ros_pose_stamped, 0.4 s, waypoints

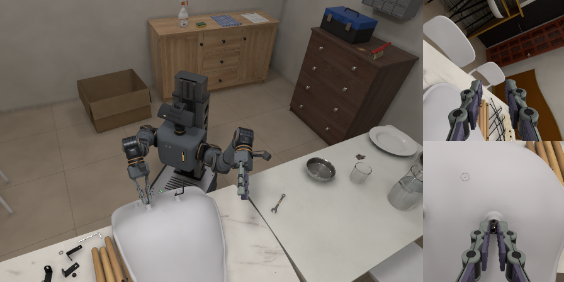R 630 124 148, 50 53 -68, 76 -65 6, 9. L 599 495 343, 93 27 -25, 33 -33 88, 30. Camera 1198 553 1091, -71 -22 -67, -35 94 6
right_pose: {position: {x: 0.6296, y: 0.1241, z: 0.1478}, orientation: {x: -0.829, y: -0.393, z: -0.372, w: 0.143}}
right_gripper: {position: 0.0094}
left_pose: {position: {x: 0.5992, y: 0.4949, z: 0.3429}, orientation: {x: 0.594, y: 0.521, z: 0.556, w: 0.257}}
left_gripper: {position: 0.0303}

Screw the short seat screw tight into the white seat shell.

right_pose: {position: {x: 0.6300, y: 0.1236, z: 0.1481}, orientation: {x: -0.784, y: -0.474, z: -0.385, w: 0.108}}
right_gripper: {position: 0.0298}
left_pose: {position: {x: 0.5994, y: 0.4951, z: 0.3427}, orientation: {x: 0.594, y: 0.521, z: 0.556, w: 0.257}}
